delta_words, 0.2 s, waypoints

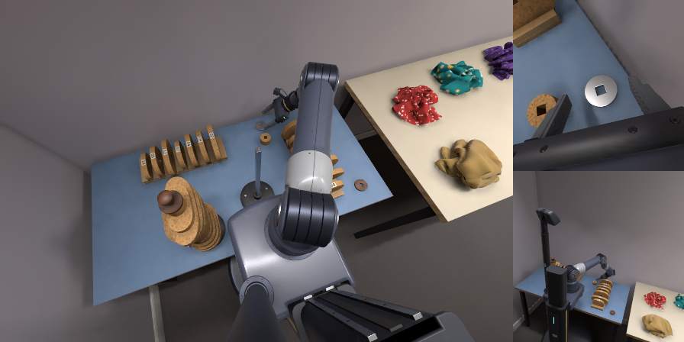R 44 825 666, -73 68 -6, -7 0 100, 84. Base. Camera 876, 0 91 42, 100 0 0

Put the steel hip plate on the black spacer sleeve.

R left 7 down 10 near 1
